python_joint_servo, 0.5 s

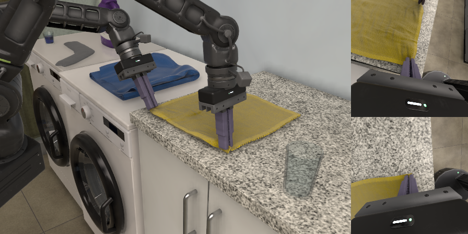R joints 49 11 -13 93 -17 55 -114, 255 -668 922, -7 -13 -99, -87 49 0, 4. L joints -53 80 -10 38 32 67 101, 395 -417 923, -28 -51 -81, -88 48 0, 4. Torso joints 528. Camera -458 -797 1361, 84 30 -46, 33 -94 -1
right.servo_j([0.854, 0.190, -0.228, 1.628, -0.297, 0.955, -1.992])
right.gripper.move(0.004)
left.servo_j([-0.918, 1.399, -0.168, 0.661, 0.566, 1.170, 1.758])
left.gripper.move(0.004)
torso.move(0.528)

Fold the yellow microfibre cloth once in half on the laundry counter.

right.servo_j([0.847, -0.024, -0.239, 1.664, -0.325, 1.118, -2.050])
right.gripper.move(0.000)
left.servo_j([-1.008, 1.118, -0.168, 0.954, 0.553, 1.144, 1.801])
left.gripper.move(0.000)
